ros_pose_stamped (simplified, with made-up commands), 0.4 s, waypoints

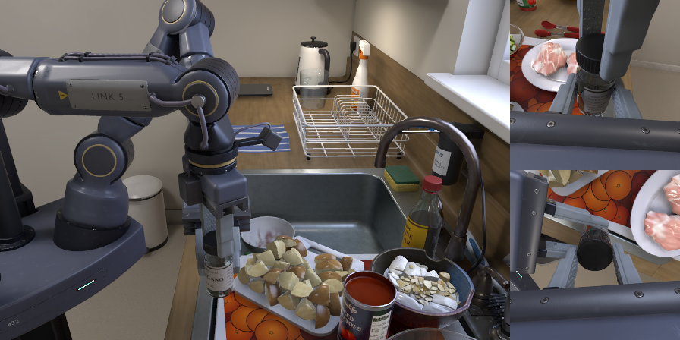R 489 154 367, 0 0 -100, 96 -27 0, 41. L 486 157 315, 72 -60 -34, -64 -77 0, 41. Camera 877 -165 735, -62 64 -45, 72 70 0
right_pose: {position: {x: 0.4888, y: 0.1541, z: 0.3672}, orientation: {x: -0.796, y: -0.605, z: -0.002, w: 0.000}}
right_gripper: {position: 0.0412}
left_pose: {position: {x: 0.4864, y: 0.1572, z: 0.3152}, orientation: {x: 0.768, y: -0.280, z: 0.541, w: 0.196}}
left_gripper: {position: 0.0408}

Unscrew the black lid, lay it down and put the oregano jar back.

right_pose: {position: {x: 0.4885, y: 0.1540, z: 0.3675}, orientation: {x: -0.736, y: -0.677, z: -0.001, w: -0.001}}
right_gripper: {position: 0.0313}
left_pose: {position: {x: 0.4862, y: 0.1571, z: 0.3155}, orientation: {x: 0.768, y: -0.279, z: 0.542, w: 0.196}}
left_gripper: {position: 0.0311}
